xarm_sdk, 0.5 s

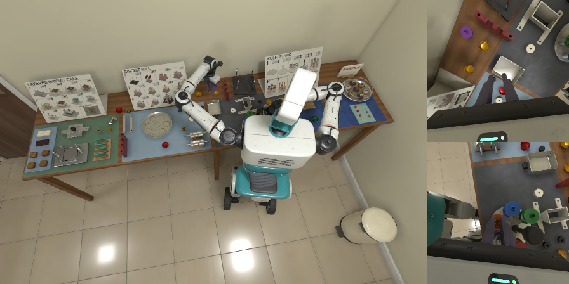R 278 76 913, 2 38 -92, 100 -5 0, 14. L 498 380 962, 0 0 -100, -59 -81 0, 26. Base. Camera -494 247 2175, 45 6 -89, 10 -100 -2
right.set_servo_cartesian([277.9, 76.5, 913.4, -179.8, -22.4, 86.9])
right.set_gripper_position(94)
left.set_servo_cartesian([498.2, 380.4, 962.3, 179.9, -0.1, -35.9])
left.set_gripper_position(170)
base.move(0.0, 0.0, 0.0)

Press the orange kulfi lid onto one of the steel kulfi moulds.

right.set_servo_cartesian([278.0, 75.7, 899.7, -179.9, -22.4, 86.9])
right.set_gripper_position(0)
left.set_servo_cartesian([498.3, 380.5, 962.6, 179.9, -0.1, -35.8])
